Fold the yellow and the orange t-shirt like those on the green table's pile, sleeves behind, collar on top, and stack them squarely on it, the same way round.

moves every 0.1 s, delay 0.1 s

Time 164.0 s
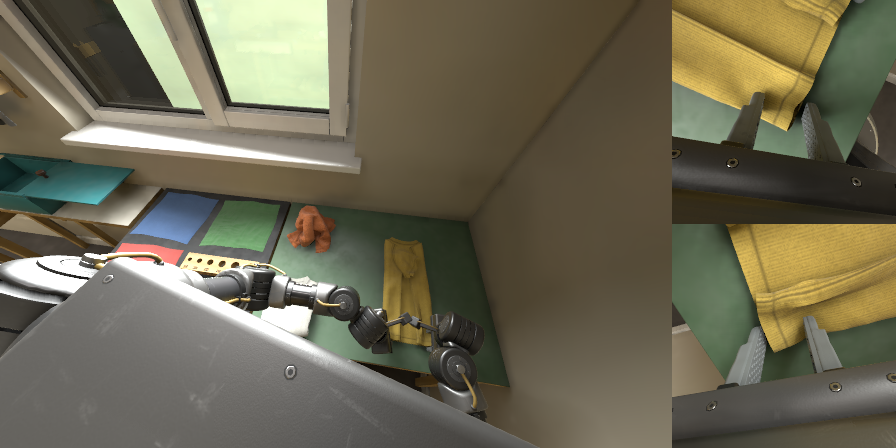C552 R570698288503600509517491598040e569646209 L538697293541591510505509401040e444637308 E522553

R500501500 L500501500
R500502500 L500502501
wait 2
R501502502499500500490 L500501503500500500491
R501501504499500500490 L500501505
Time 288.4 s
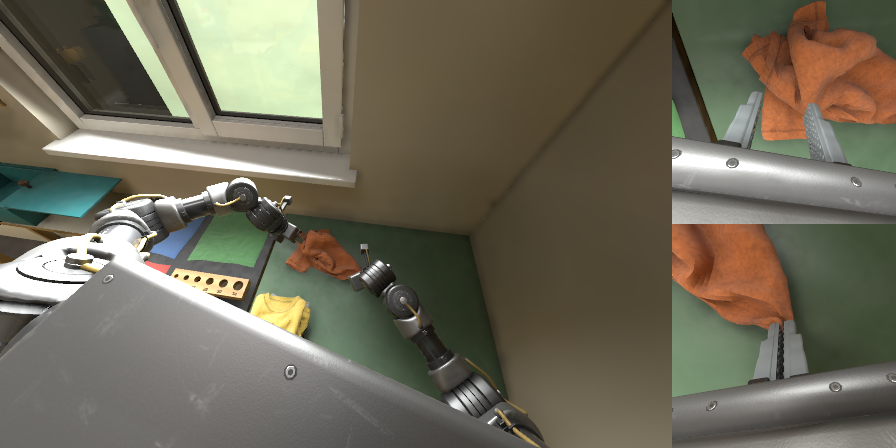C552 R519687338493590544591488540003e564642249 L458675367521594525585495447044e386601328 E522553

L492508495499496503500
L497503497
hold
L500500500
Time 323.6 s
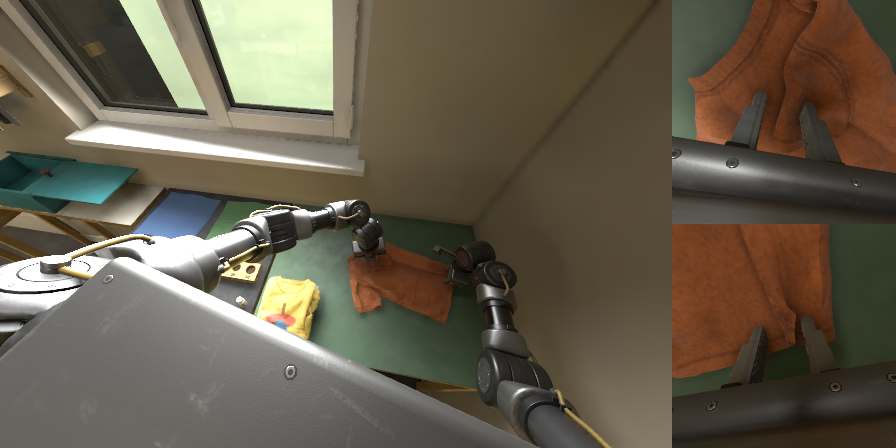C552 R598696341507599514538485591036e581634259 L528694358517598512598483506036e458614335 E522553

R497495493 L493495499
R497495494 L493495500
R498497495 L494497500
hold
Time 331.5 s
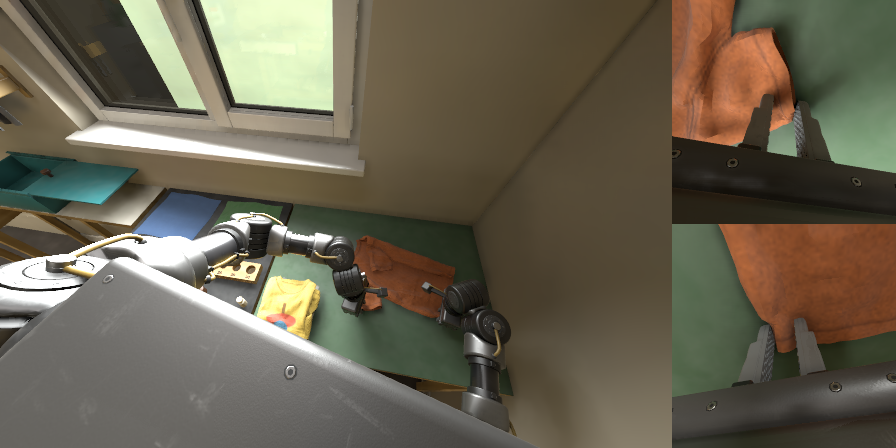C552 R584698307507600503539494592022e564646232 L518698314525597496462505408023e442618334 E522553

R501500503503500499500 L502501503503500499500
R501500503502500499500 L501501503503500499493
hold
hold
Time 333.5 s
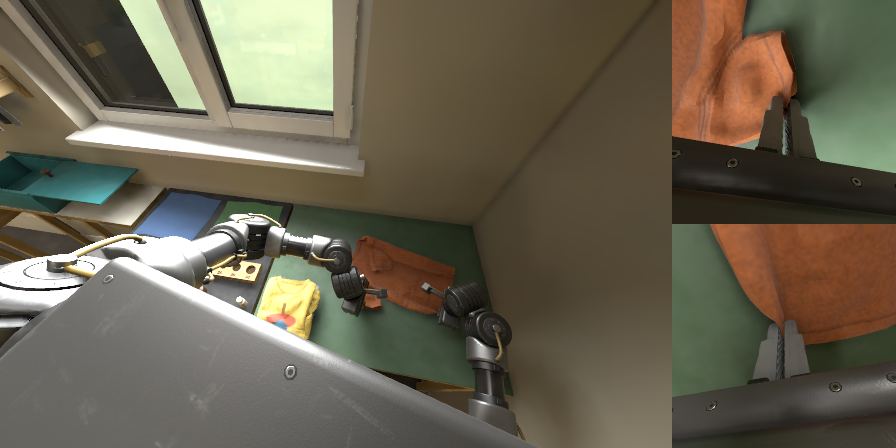C552 R584698309510599509539488591004e567646229 L519697316527596502462512408005e441618334 E522553

R501496501502500500500 L501488502502500499500
R501495501502500499500 L501486503503500499500
R500493501502500499500 L502483505503500499500
R501493503502500499500 L504480507503500499500
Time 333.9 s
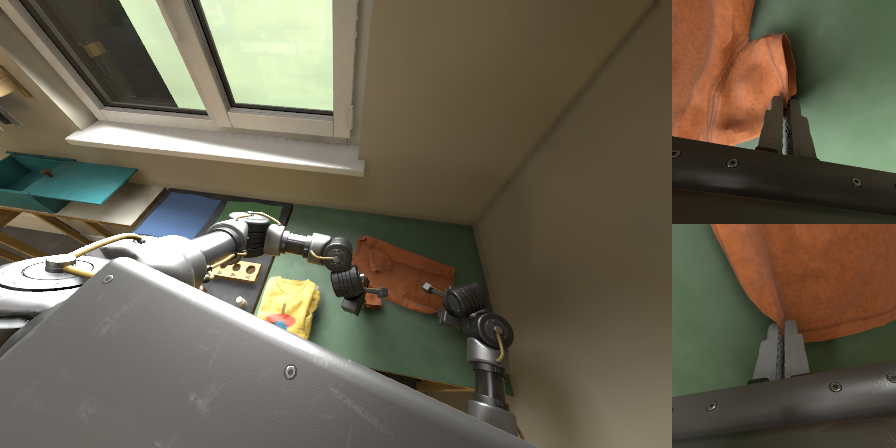C552 R584697309510599511539486591004e567646229 L519694316528596504463515408005e441617335 E522553

R502492504503500499500 L505477512504500498500
R503491506504500498500 L507476517504500498500
R504490508504500498500 L509474524505500498500e508482515
R504490511504500498500 L513473530505500498500
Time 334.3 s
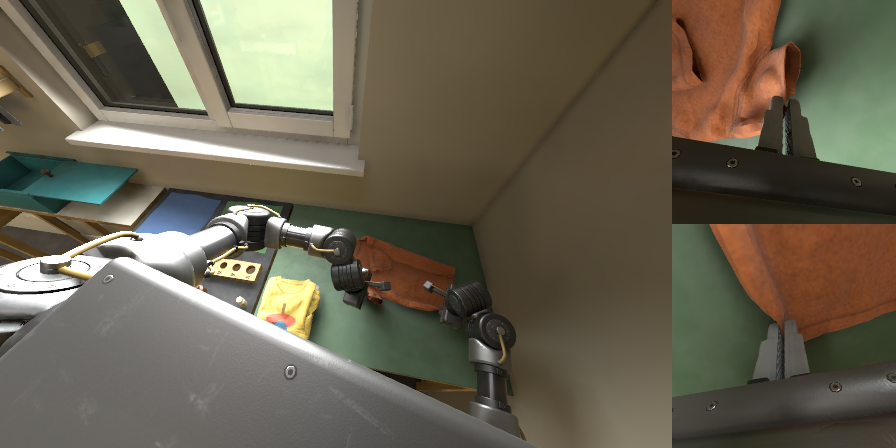C552 R585694310512598515538482591004e568646228 L521685321530595509463520409005e442614338 E522553

R506491514504500498500 L516475538506500498500
R507492515505500498500 L518479544507500498500
R508494516505500498500 L520485548507500497500
R508496517506500498500 L521490550507500497500
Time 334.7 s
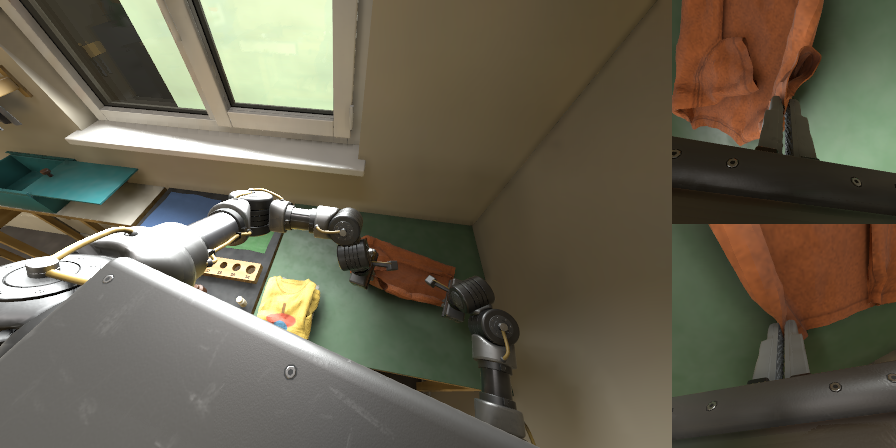C552 R587690315515597520538475589004e571646230 L527675335533593516464528411005e445606344 E522553

R507499517505500498500 L521498550507500497500
R507501516505500498500 L519505547507500497500e506493503
R506503515505499498500 L517512542507500497500e506497501
R506505512505499498500 L514516536506500497500e506500499
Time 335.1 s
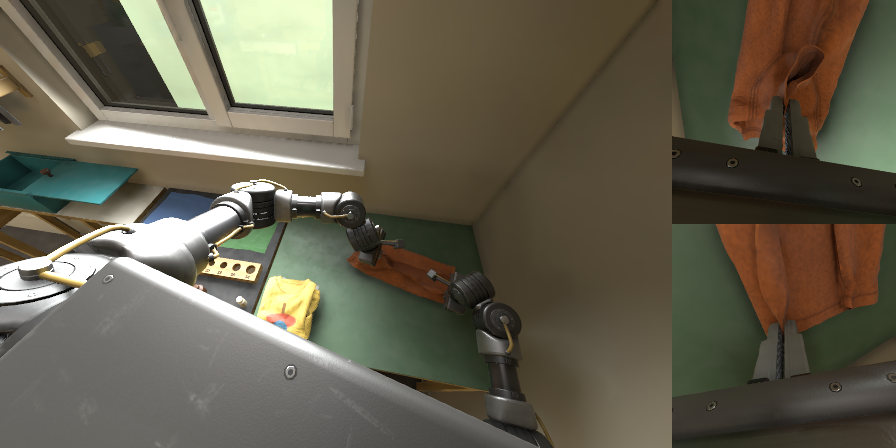C552 R590689322518595527537468587004e579644232 L535674354536590525465538414005e447602346 E522553

R504507510504500499500 L511519528506500497500
R503507507504500499500 L509520521506500497500
R502507505504500499500 L506520514505500498500
R502506503503500499500 L504519510504500498500
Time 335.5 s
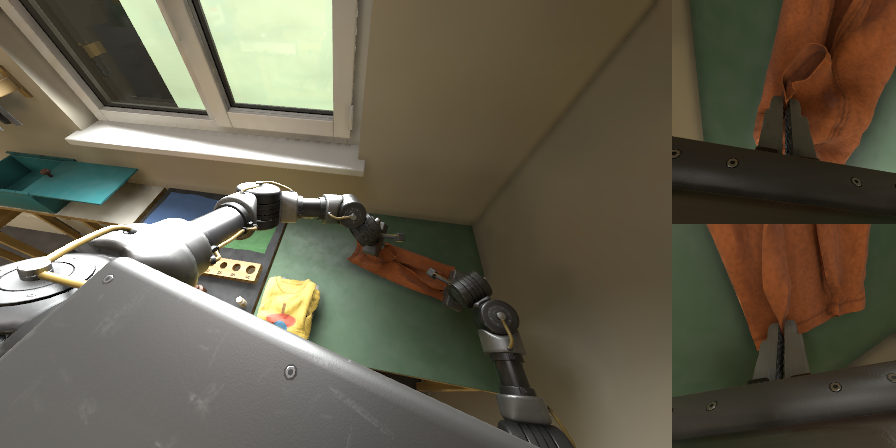C552 R592692326519593532536463586004e586642232 L539680366539586531466545418005e450603345 E522553

R501506502502500499500 L502518506503500499500
R500505501502500499500 L501516503503500499500
R500504500502500499500 L501513502503500499500
R500503500 L500511501502500499500
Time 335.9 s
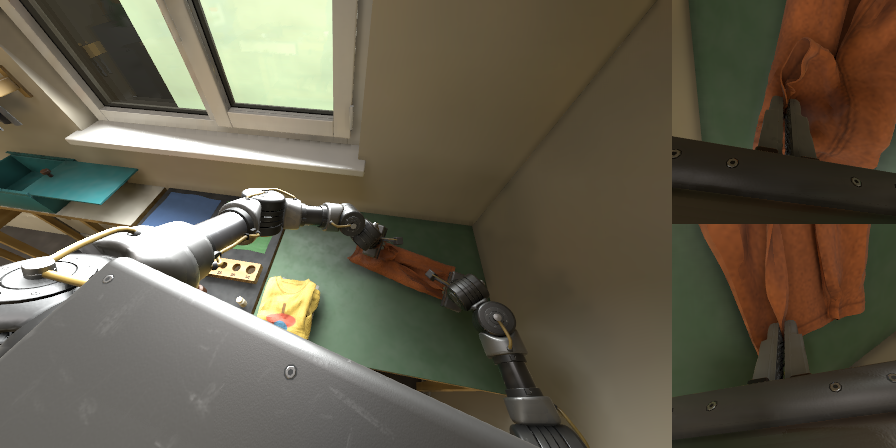C552 R592694327521591535535459584004e591640232 L541687369541584535467549420005e452606343 E522553

R500502500501500500500 L500506500501500499500
hold
hold
hold
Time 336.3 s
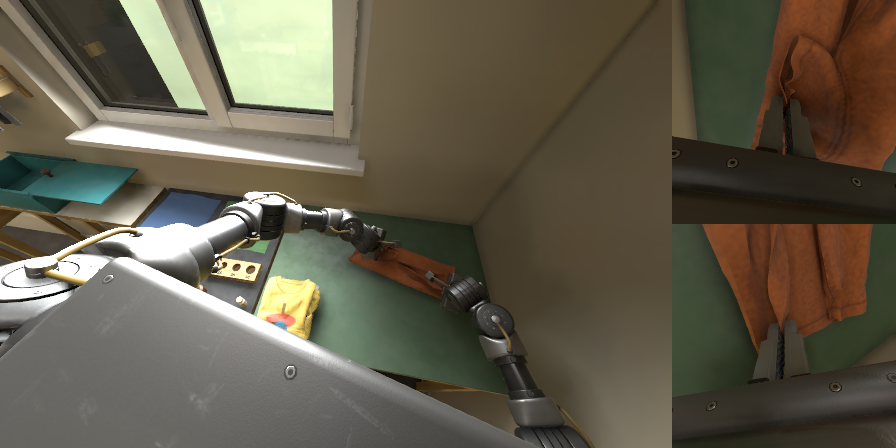C552 R592695327521591537535458584004e592640231 L541690369542583537467551421005e452608342 E522553

R500500500
hold
R500499499 L499499498
R499498497 L498497494
R497497494 L496496490
R497496493 L495495488
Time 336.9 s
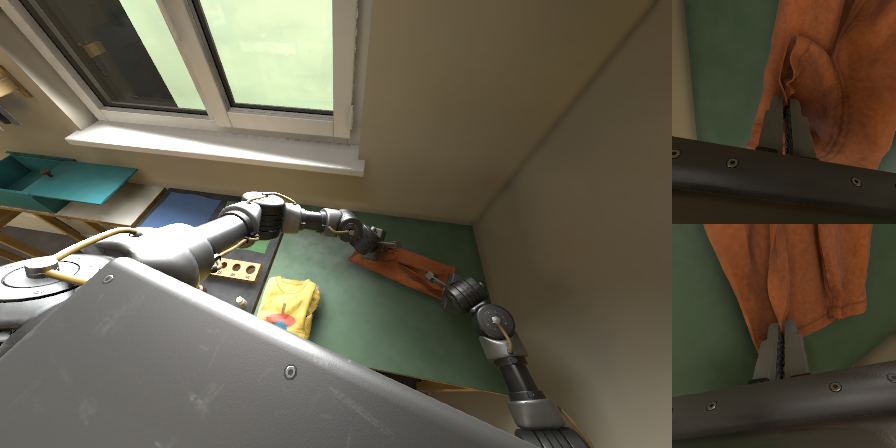C552 R592694326521591537535458584004e592640230 L540690368542583537467551421005e451608342 E522553

R497497493 L495497488
R498500494 L495501488
R498503494 L495505488
R498504493 L495507488
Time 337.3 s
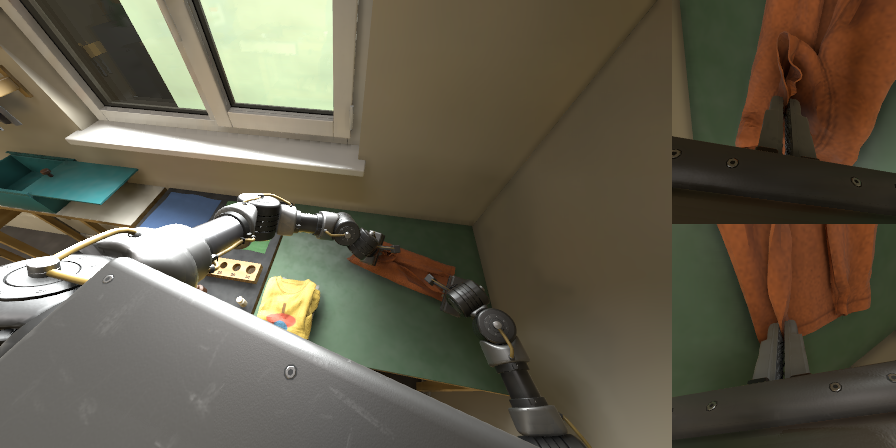C552 R591694324521591537535458584004e592640228 L538689363542583537467551421005e448609342 E522553

R497503494 L496505490
R498502496 L498503494
hold
hold
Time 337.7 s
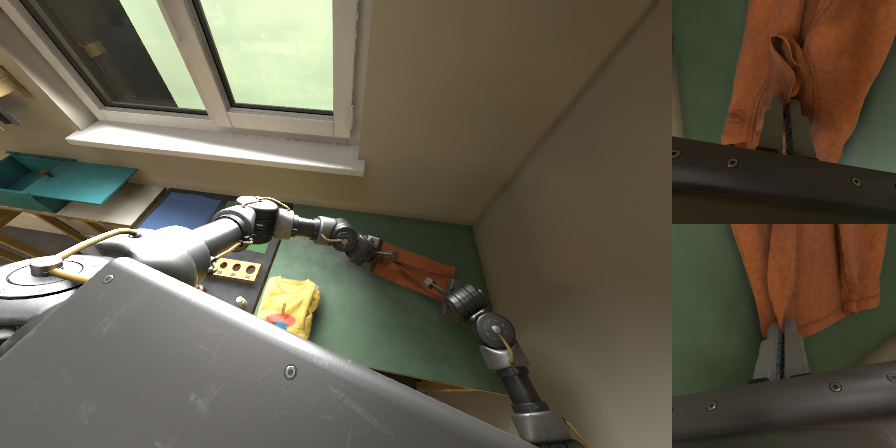C552 R590695322521591537535458583004e593640226 L537691360542583537467551421005e446610341 E522553

hold
hold
R501499503500500500526 L501498503500500500527
R502498506 L502497506
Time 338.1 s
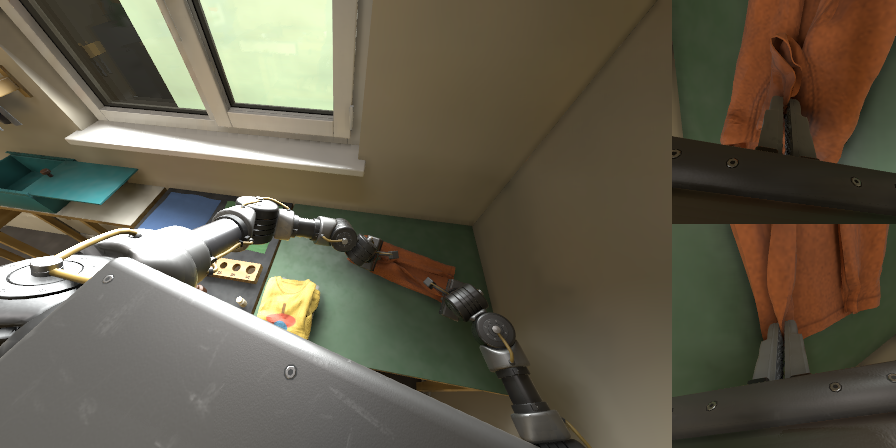C552 R590695322521591537535458584004e593640226 L537691360542583537467551421005e446610340 E522553

R503498508 L504496508
R504499508499500500500 L504497509
R505498510495500502500 L505496512497500501500e510492505
R505497511490500504500 L506495514493500503500
